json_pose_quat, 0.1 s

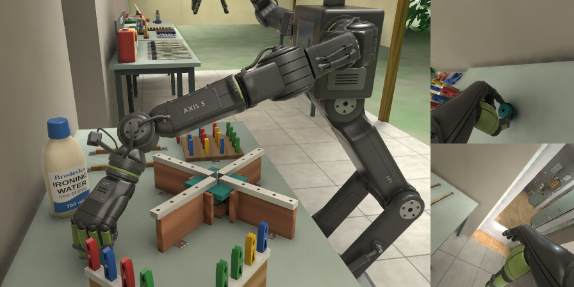R 353 -382 383, 0 0 -100, 100 0 0, 96, tips 15 -12 123, 21 106 124, 4 106 125, -13 107 122, -28 104 102. L 619 572 29, 1 0 -100, -61 -79 0, 13, tips 15 -27 124, 16 -67 125, 6 -44 70, -10 -40 62, -21 -40 55. Base. Camera 456 1151 464, -7 -92 -38, -100 8 0
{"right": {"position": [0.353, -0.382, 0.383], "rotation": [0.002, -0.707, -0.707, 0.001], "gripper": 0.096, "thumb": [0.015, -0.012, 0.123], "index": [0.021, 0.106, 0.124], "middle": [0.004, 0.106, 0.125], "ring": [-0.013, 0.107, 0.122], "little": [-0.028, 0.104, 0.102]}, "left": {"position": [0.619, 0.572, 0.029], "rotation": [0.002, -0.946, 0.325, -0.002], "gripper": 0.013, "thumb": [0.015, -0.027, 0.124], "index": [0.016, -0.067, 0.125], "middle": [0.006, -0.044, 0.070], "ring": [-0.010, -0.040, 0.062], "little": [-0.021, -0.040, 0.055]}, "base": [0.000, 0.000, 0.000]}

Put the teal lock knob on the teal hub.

{"left": {"position": [0.618, 0.573, 0.062], "gripper": 0.000, "thumb": [0.016, -0.041, 0.120], "index": [0.017, -0.054, 0.122], "middle": [0.006, -0.044, 0.067], "ring": [-0.010, -0.040, 0.059], "little": [-0.021, -0.040, 0.053]}}
